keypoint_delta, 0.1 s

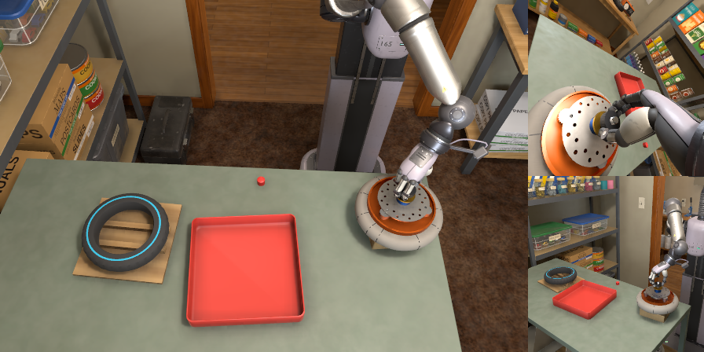R 326 816 543, 0 100 0, -76 0 -65, 28, tips 13 18 104, 20 59 105, 5 59 105, -8 34 55. Base. Camera 984, 0 81 58, 100 0 0

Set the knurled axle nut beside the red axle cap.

R499500502473499499528500501t501519495i499490497m500490496r500500498 B500500500
